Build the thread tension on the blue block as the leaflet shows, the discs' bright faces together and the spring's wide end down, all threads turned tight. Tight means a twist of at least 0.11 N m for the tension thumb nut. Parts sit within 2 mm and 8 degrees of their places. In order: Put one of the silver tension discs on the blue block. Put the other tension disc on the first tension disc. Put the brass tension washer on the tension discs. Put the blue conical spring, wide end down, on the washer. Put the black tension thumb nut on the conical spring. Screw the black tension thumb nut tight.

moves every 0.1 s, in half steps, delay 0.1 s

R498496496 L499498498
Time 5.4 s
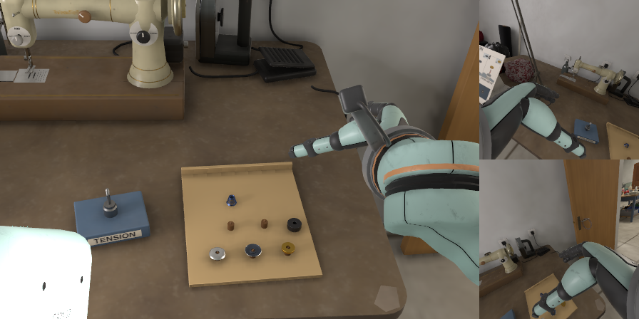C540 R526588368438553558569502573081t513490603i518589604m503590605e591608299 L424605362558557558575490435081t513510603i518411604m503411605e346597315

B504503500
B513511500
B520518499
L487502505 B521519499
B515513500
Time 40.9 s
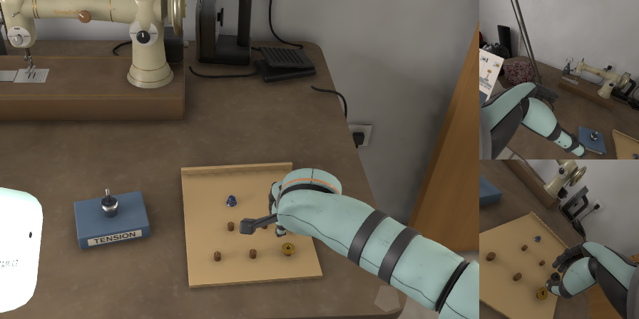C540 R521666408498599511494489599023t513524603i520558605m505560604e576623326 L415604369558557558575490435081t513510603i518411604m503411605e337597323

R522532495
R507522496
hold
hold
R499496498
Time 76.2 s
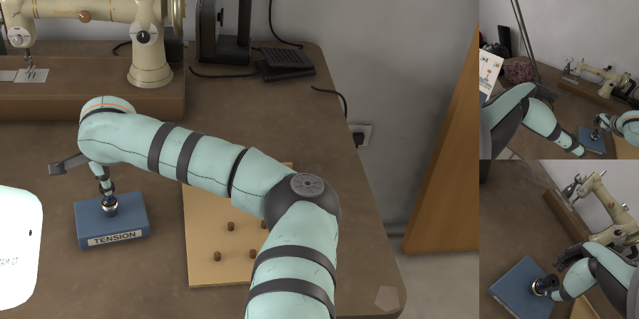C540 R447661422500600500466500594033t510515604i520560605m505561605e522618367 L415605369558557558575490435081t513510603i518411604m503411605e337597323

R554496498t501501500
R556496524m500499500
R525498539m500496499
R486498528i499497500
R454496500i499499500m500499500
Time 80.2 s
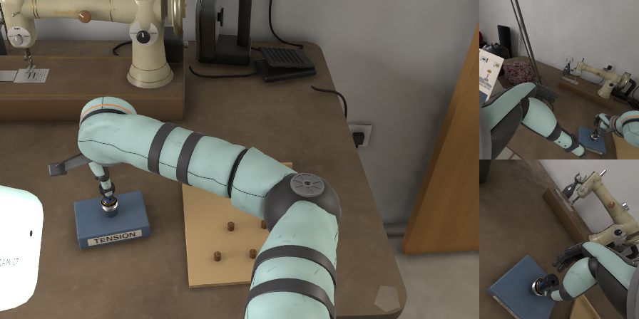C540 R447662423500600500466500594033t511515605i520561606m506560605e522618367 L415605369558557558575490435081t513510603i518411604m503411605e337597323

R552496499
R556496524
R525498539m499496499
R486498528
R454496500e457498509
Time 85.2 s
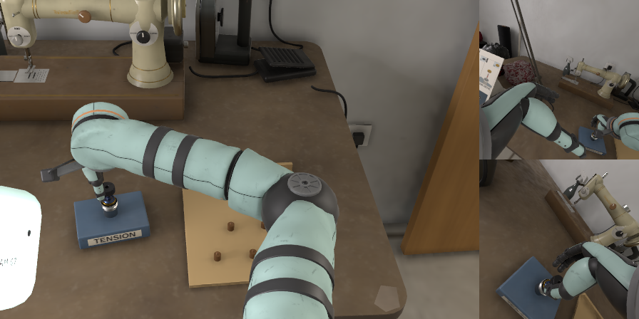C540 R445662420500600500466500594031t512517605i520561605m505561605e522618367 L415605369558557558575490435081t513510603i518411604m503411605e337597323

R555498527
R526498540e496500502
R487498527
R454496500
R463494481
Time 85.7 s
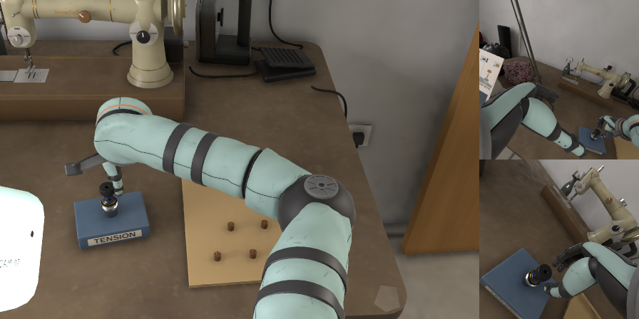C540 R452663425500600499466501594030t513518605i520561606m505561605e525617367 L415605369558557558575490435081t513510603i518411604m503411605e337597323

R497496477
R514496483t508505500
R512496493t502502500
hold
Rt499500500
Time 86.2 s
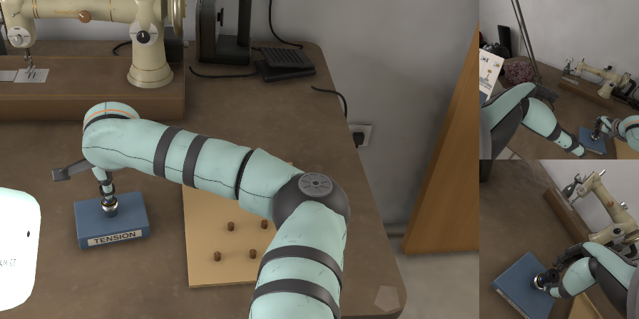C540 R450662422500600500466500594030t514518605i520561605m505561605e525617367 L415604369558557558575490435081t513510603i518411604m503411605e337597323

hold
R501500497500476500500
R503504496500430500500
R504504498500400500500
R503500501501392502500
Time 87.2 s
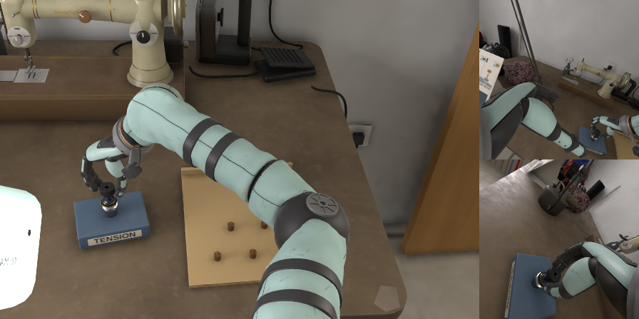C540 R450663422500600500407500537030t513518605i520561605m505561605e526625366 L415605369558557558575490435081t513510603i518411604m503411605e337597323

hold
hold
R502498499
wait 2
Rt500503500i500497500m500497500
Rt500505500i500494500m500495500
Rt500505500m500495500
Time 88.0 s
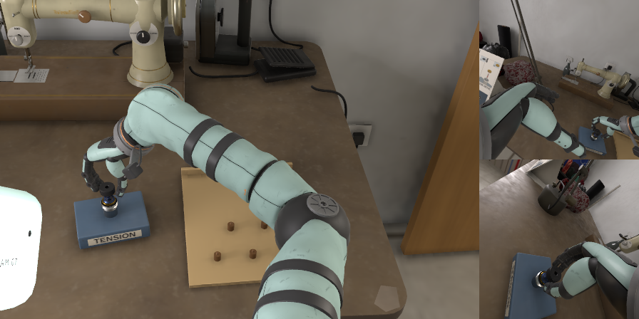C540 R450663422500600500407500538027t513519605i520559606m505559605e526625366 L415605369558557558575490435081t513510603i518411604m503411605e337597323

Rt500505500i500494500m500494500
Rt500504500i500499500m500494500
Rt500500499i500498499m500499499
Rt500508498i499494498m500496498
Rt501515495i498490497m500493496
R501496497502504499500
R501496497502520499500m499492497
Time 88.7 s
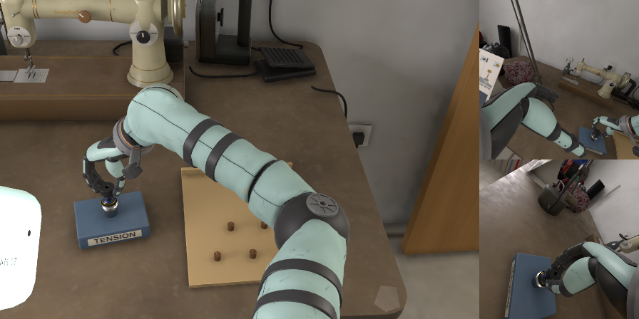C540 R450664422500600500407500538018t513524604i520555605m506555605e526625366 L415605369558557558575490435081t513510603i518411604m503411605e337597323

R499496498501538502500t501514496
R500496500501546502500
R500496500500548500500t503517494i499490497m500493497
R500496500500548500500t505517494
R499496498500548500500t505513496i499493498m500497499
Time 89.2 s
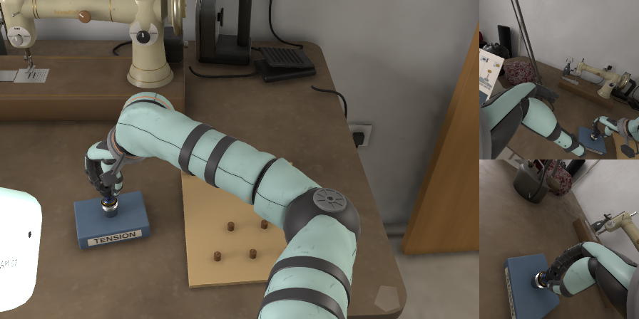C540 R450664422500600500425500566016t510525604i520554605m505552604e529621366 L415604369558557558575490435081t513510603i518411604m503411605e337597323

R499496498500548500500t506514496i498493498
R498496496500548500500t507516495i498492497m500496498
R498496496500548500500t508518494i498491497m500495498
R498496496500548500500t508519494m500494498
R496496497500548500500t509519494
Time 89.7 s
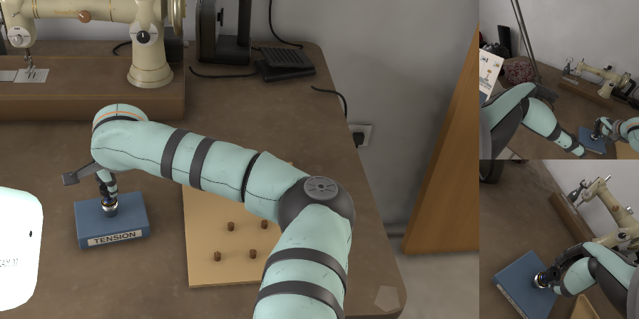C540 R450664422500600500458500591015t509525604i521553605m505552604e526618367 L415605369558557558575490435081t513510603i518411604m503411605e337597323

R496496497500548500500t510519494
R497496499500548500500e460484506
R497496499500544500500
R496496497499528498500t513519493
hold
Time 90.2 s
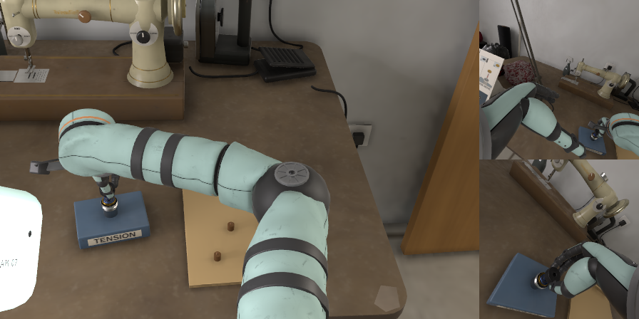C540 R450664422499600501506499600013t507526604i521552605m505551604e518614368 L415604369558557558575490435081t513510603i518411604m503411605e337597323

R497496499t515519493i497491497
hold
Rt512515496i498493498m500496498
Rt504505499i500498499m500499499
Rt499500500i501500500m500501500
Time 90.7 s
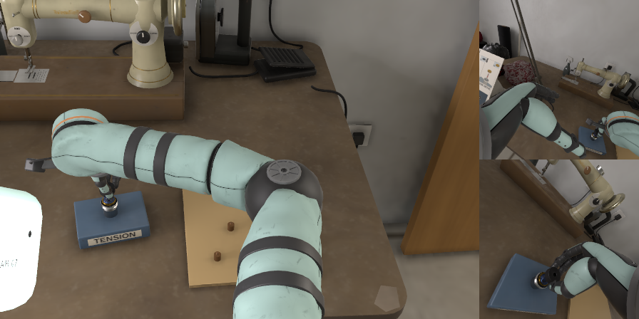C540 R450664422500600500510500599014t507525603i520552605m505551604e517614368 L415604369558557558575490435081t513510603i518411604m503411605e337597323

Rt500499500i500502500m500501500
R498496496500500500500t501499500m500502500
Rt502498500i500503500m500503500
R498496496t503495500i500506500m500507500
Rt506493500i500507500m500508500
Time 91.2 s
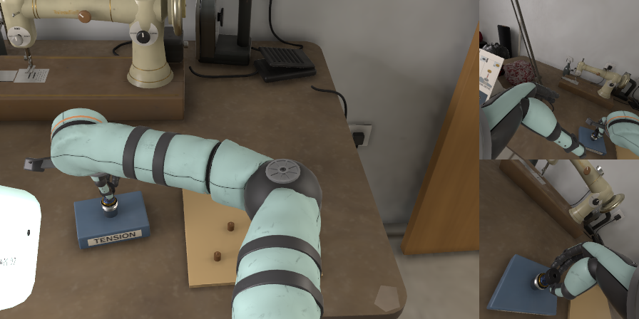C540 R450663422500600501511499599018t505523604i521554605m505553604e516613368 L415605369558557558575490435081t513510603i518411604m503411605e337597323

Rt508493501m500506501
Rt505497501m500504501
Ri499502501
hold
Rt500501500
hold
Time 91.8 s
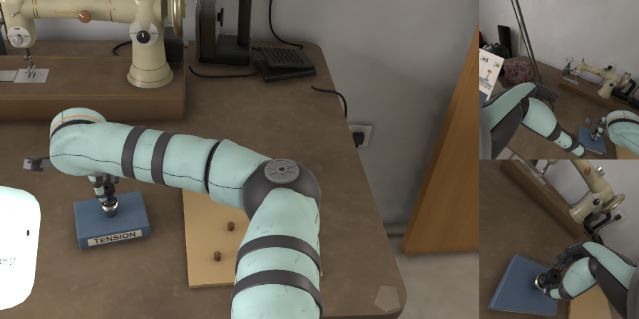C540 R449663422500600500511500599034t512516605i520562606m505562605e516613368 L415605369558557558575490435081t513510603i518411604m503411605e337597323

hold
R501482497t500495500i500505500m500505500
R502468495m500506500
R500458487507496501500
R499454478518492499500
R499456464524486498500
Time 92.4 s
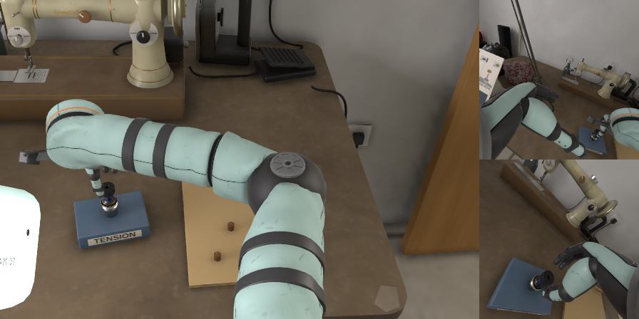C540 R449657421500600505508495600043t512512605i520567606m505568605e517611368 L415605369558557558575490435081t513510603i518411604m503411605e337597323

R498460458529484498500i500501500
R498468467525488500500
R498478476516490500500
R500488487509494500500
hold
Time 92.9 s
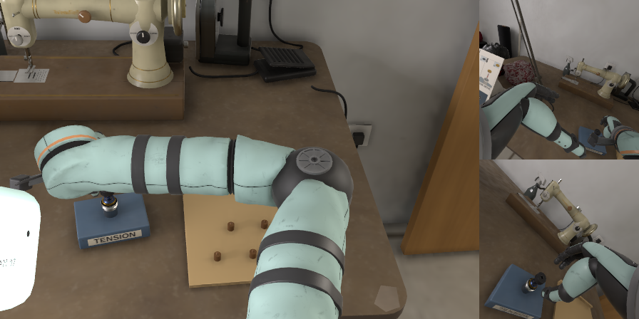C540 R449648413499597526497474597044t512511605i520568606m505568605e524607366 L415605369558557558575490435081t513510603i518411604m503411605e337597323

hold
hold
hold
hold
hold
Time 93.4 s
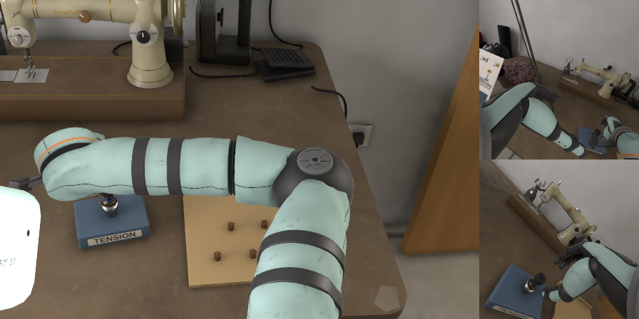C540 R449648413499596526496474596044t512511605i520568606m505568605e524607366 L415605369558557558575490435081t513510603i518411604m503411605e337597323

hold
hold
hold
hold
hold
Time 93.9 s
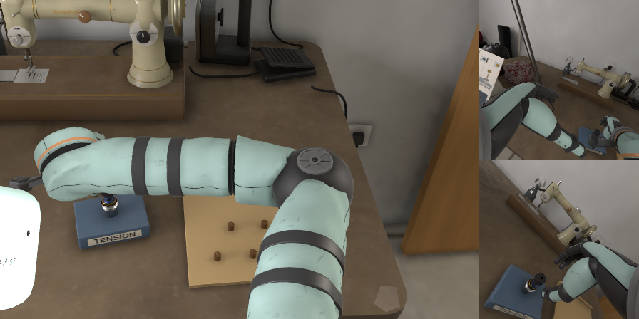C540 R449648413499596526496474596044t512511605i520568606m505568605e524607366 L415605369558557558575490435081t513510603i518411604m503411605e337597323

done
